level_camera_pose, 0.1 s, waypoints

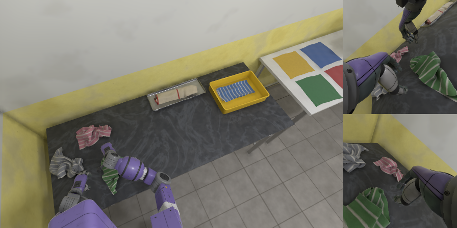R -394 1152 358, -5 99 10, -56 -11 82, 23, tips 15 28 124, 21 67 126, 4 66 126, -13 67 121. L -487 1154 188, -3 99 16, 14 16 -98, 50, tips 15 -14 124, 21 -79 125, 4 -79 125, -12 -80 122. Base. Camera 1308, 0 87 49, 100 0 0
R402788340495599510444489582023t500500500i500500500m500500500r500500500 L378789297497599516514516402050t500500500i500500500m500500500r500500500 B500500500

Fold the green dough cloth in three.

R398791336494599511446488583023 L383791293498599517516517403050
